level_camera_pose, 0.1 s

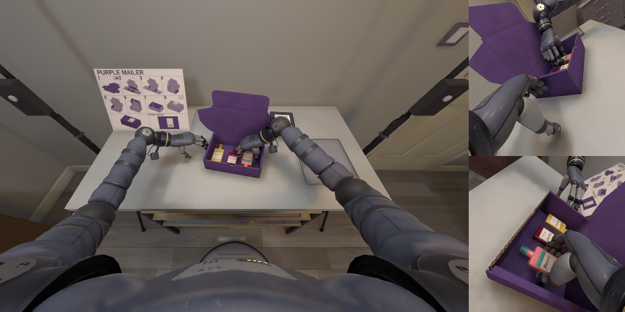R 60 599 414, -3 99 -10, -98 -1 20, 44, tips 15 16 124, 21 76 125, 4 76 125, -13 76 122, -27 73 109. L -172 585 439, 38 92 4, -88 37 -30, 77, tips 15 -1 124, 21 -93 125, 4 -93 125, -12 -94 121, -28 -95 107. Base. Head 0 54. Camera 919, 0 81 58, 100 0 0
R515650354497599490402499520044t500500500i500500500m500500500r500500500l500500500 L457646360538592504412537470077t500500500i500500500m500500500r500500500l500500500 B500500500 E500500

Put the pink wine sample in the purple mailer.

R515651354498599489402500520047t501499500i500503500m500503500r500503500l500503500 L457647360538592504412537469078 E499500
